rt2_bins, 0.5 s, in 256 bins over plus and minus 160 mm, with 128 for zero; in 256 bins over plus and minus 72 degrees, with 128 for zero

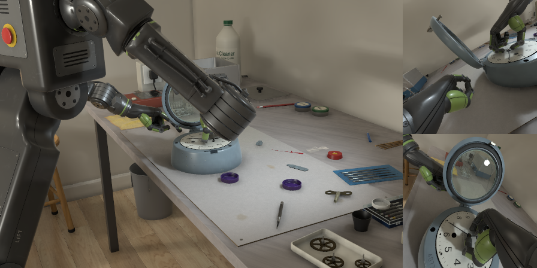R 431 -152 60, -6 16 -99, 88 48 2, 7, tips 18 32 107, 18 63 108, 6 44 74, -10 40 66, -22 39 59. L 449 43 26, 15 -34 -93, -83 47 -31, 0, tips 33 -78 94, 29 -110 122, 5 -40 64, -10 -38 59, -22 -37 54. Base. Camera -638 -989 554, 74 59 -33, 61 -79 -4

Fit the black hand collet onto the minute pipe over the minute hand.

0 128 128 131 128 128 128 237 128 128 128 128 128 128 128 128 128 128 128 128 128 128 128 128 128 128 128 128 128 255 128 128 128 128 128 128 128 128 128 128 128 128 128 128 128 128 128 128
